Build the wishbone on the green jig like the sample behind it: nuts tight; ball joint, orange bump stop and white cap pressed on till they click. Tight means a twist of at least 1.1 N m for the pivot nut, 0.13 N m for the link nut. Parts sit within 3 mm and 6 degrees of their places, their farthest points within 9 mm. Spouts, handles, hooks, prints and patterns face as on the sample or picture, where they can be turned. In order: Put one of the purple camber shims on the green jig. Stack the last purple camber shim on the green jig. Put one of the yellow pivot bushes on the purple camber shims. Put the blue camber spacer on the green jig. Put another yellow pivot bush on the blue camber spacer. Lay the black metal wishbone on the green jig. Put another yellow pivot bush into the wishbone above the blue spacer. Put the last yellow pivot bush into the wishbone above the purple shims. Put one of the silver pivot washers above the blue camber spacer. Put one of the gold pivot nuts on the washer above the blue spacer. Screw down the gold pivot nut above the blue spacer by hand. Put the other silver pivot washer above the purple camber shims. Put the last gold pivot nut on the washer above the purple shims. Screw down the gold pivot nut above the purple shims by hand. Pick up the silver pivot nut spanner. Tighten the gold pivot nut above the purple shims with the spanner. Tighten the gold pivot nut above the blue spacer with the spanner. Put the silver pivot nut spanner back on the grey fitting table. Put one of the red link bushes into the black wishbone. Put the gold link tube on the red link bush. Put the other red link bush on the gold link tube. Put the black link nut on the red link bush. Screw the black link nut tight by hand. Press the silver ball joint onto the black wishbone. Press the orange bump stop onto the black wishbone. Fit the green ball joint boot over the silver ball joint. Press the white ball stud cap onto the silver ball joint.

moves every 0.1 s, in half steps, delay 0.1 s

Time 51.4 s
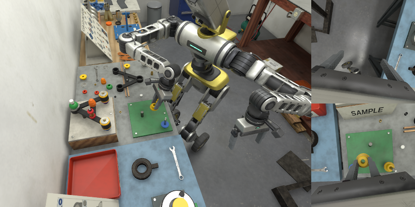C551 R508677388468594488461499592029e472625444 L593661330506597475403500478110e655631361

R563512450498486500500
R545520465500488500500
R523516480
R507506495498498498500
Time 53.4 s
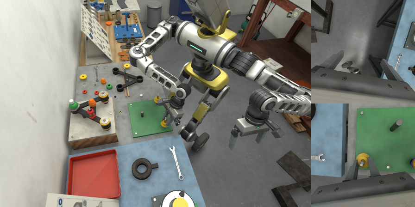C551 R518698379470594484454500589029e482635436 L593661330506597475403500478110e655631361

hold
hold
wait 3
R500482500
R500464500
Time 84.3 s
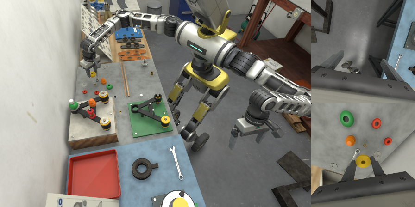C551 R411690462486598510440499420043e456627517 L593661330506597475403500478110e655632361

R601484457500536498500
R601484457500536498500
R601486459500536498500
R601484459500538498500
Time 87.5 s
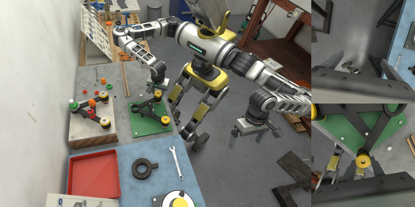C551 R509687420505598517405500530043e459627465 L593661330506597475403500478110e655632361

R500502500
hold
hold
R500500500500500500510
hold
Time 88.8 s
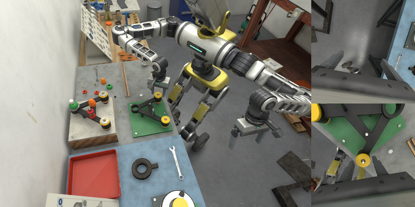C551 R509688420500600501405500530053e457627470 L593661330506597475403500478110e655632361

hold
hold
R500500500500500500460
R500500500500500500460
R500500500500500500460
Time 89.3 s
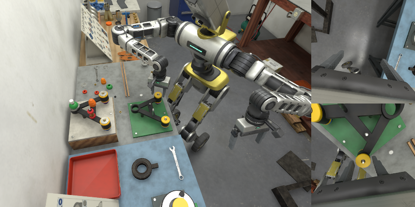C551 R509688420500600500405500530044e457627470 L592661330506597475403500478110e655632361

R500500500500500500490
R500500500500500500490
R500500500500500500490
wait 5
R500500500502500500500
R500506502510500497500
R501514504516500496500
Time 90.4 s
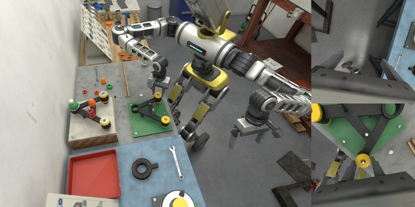C551 R509689420501600503405500530043e457627469 L593661330506597475403500478110e655632361

R500518502504500499500
R500520500488492504500
R500518500488454502500
R500514500496414501500e498494502
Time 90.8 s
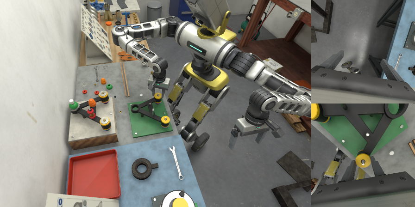C551 R509691421500600500401500516043e457628470 L593660331506597475402500478110e655632361

R500514500500392500500
R500516500500388500500
R502516500500388500500
R502518500502388500500
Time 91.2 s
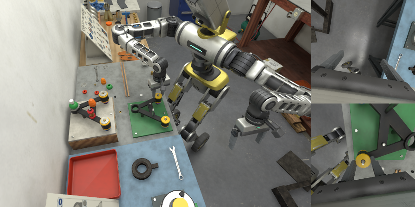C551 R509691421500600500420500440043e457626469 L593661331506597475403500478110e655632361

R500520500500388500500
R500520500500394498500e502498498
R500520500500432498500
hold
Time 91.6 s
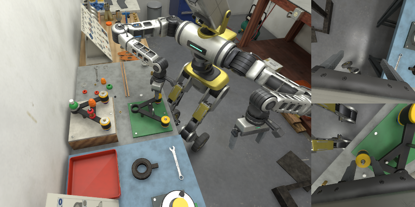C551 R509691421500600500476500403043e457624469 L593660331506597475403500478110e656631361

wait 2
R500524500
R500528500500504500500
R500528500500544500500
R500528500500588500500
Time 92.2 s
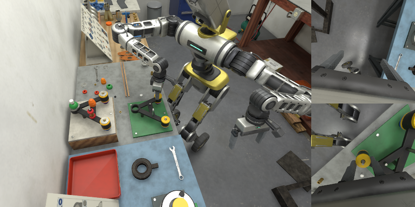C551 R509691421499600500465499406044e457625469 L593661331506597475403500478110e656631361

R500528500502608498500
R500528498500612498500
R500528500500614500500
R500528498500614500500e500522500
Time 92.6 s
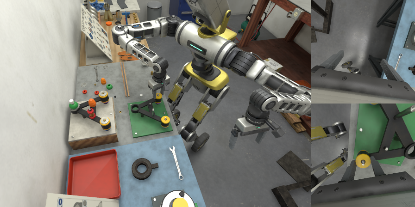C551 R509691421500600500408500460043e457627469 L593660331506597475403500478110e656631361

R500528498500612500500e502518498
R498528500500606500500e500522502
R498524500500568498500e502520502
Re500512502
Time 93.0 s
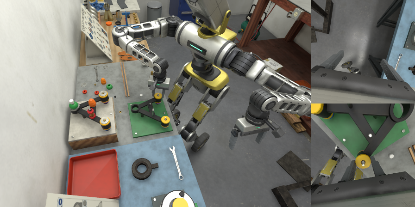C551 R509692420499600500404500527043e457629470 L593660331506597475403500478110e656631361

hold
hold
R500512500
R500502500
R500500500
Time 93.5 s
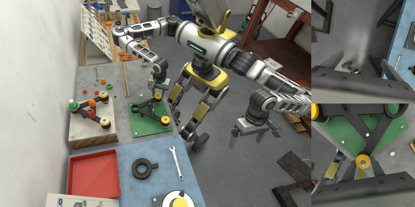C551 R509692420500600500404500529043e457629469 L593661330506597475403500478110e656631361

R500500500500502500500
R500500500500502500500
hold
R500500500500500500512
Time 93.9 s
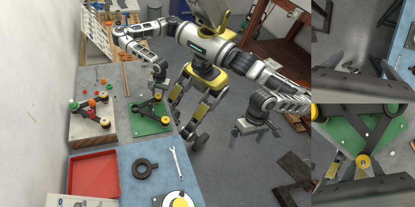C551 R509692420500600500405500530043e457629470 L593660330506597475403500478110e655631361

hold
hold
hold
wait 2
R500484500
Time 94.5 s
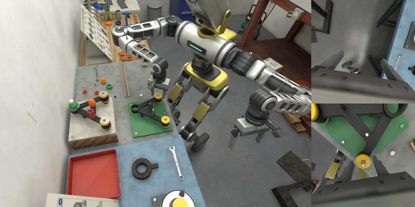C551 R509691420500600500405500530055e457629470 L592660330506597475403500478110e655631361

R496466503500500500497
R475454522
R452452544
R436472558
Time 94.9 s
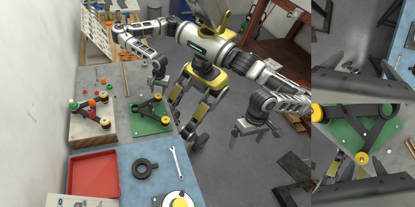C551 R505684424500600500405500530052e454624478 L593661330506597475403500478110e656631361

R428496563
R425508568
R423512568
R423514568
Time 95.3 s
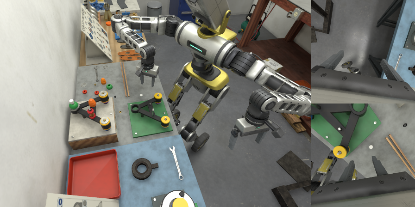C551 R490682438500600500405500530052e453625503 L592661330506597475403500478110e656631361

R425514568
R425514568
R425514568
R423514566
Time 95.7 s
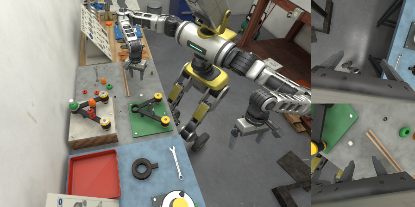C551 R473685453500600500405500530052e459626526 L593661330506597475403500478110e656631361

R423514566
R425514568
R425514568
R425514566
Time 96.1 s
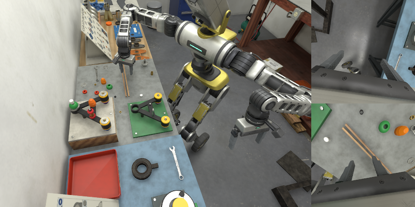C551 R456688468500600500405500530052e468626540 L593661330506597475403500478110e656631361

R425514568
R423512568
R423512566
R425514566
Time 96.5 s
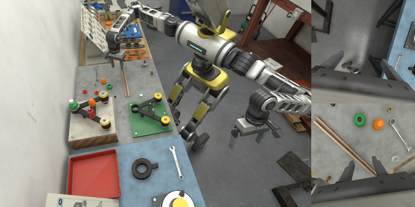C551 R439691483500600500405500530052e473626546 L593661330506597475403500478110e656631361

R425516566
R427520565
R432524561
R447530548
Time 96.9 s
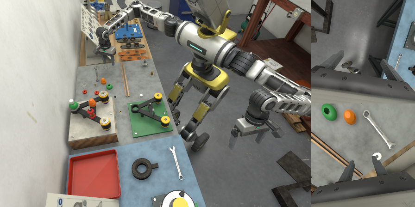C551 R423695497500600500405500530052e474626546 L592661330506597475402500478110e656631361

R463532534
R482522517
hold
R500500500
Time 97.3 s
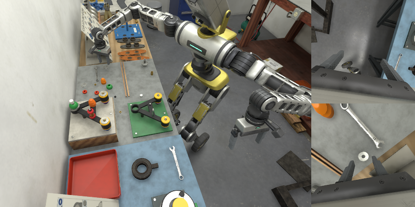C551 R417701503500600500405500530052e472627545 L592661330506597475403500478110e656631361

hold
R500502500
R500522500
R500542500
R500544500
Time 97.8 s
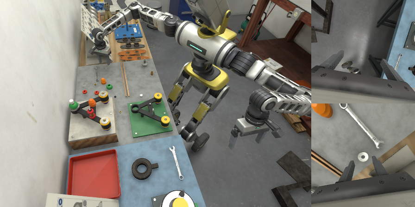C551 R416704503500600500405500530052e472628544 L593661330506597475403500478110e656631361

R500530500
R500516500
hold
hold
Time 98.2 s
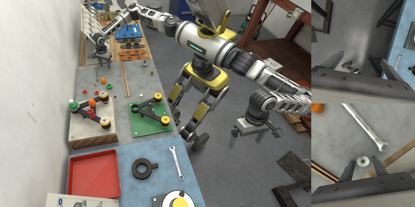C551 R416710503500600500405500530052e471628543 L592661330506597475403500478110e656631361

R500500500500500500460
R500500500500500500460
R500500500500500500460
R500500500500500500490
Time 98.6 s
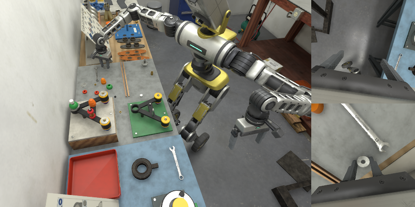C551 R416710503500600500405500530036e471628543 L592661330506597475403500478110e656631361

R500500500500500500490
R500500500500500500490
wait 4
R500482500
R503464495
R522452472
R543448447
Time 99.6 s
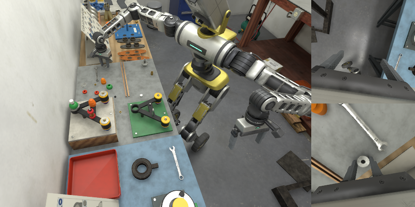C551 R417704502500600500405500530036e472627545 L592661330506597475403500478110e656631361

R558456431
R564470424
R565478420
R565480420
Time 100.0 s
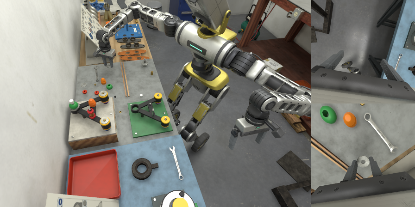C551 R430696487499600500405499530036e471627544 L593661330506597475403500478110e656631361

R567482419
R567482419
R567480419
R567480419e464500445
